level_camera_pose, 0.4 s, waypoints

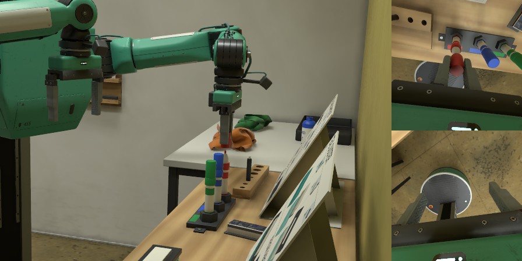R -250 197 1196, 0 100 0, -59 0 -81, 110. L 86 277 1374, 0 100 0, -29 0 -96, 23. Base. Camera 453, 1 19 98, 100 -4 0
R438549549500600500441500419110 L521569594500600500471500404023 B500500500

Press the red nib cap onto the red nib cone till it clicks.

L522571594500600500471500404014
